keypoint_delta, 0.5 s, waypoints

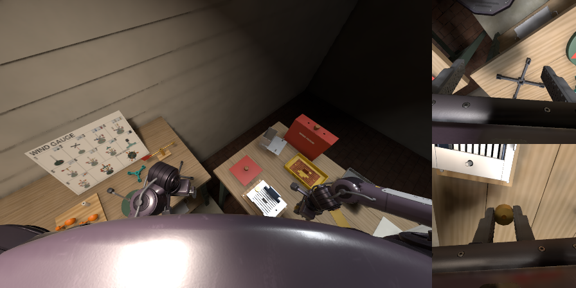R 372 731 118, 0 100 0, 60 0 80, 25. L -147 609 149, 0 100 0, -100 0 1, 110. Base. Camera 843, 0 84 54, 100 0 0

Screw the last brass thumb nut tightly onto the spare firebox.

R422479503529499500470499498 L500500500500500500500500500 B500500500
